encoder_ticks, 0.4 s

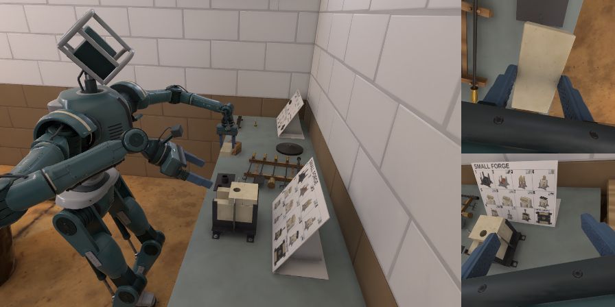R joints 78 83 -62 129 -109 52 32, 486 -273 415, 79 30 -54, 36 -93 0, 110. L joints 70 70 -81 78 -95 79 -85, 465 490 153, 0 1 -100, -100 6 0, 56. Torso joints 424. Base. Camera 631 -977 826, -9 89 -44, 99 11 2
2931,2989,1342,3513,808,2638,2418,110,2846,2840,1127,2941,963,2949,1084,56,424,0,0,2048

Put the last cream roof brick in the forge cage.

2931,2990,1342,3513,808,2637,2417,110,2921,2785,1123,3097,954,3033,1308,46,424,0,0,2048
